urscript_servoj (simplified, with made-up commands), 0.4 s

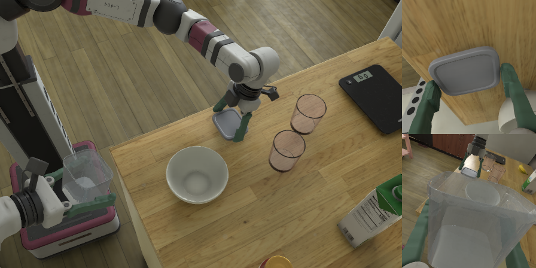R joints 61 -11 35 -112 84 -86, 469 195 191, -27 87 -41, 95 30 1, 89. L joints 14 66 67 80 -96 -101, 353 559 47, 2 -29 -96, 100 9 0, 92. Torso joints 841. Camera 836 235 888, -48 24 -84, 38 92 5
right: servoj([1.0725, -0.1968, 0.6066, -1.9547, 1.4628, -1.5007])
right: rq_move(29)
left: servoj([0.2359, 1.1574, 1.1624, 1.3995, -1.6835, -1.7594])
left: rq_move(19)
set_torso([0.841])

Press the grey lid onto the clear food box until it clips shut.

right: servoj([1.0743, -0.1955, 0.6057, -1.9542, 1.4625, -1.5002])
right: rq_move(87)
left: servoj([0.2504, 1.3059, 1.4737, 1.6614, -1.7590, -1.3961])
left: rq_move(56)
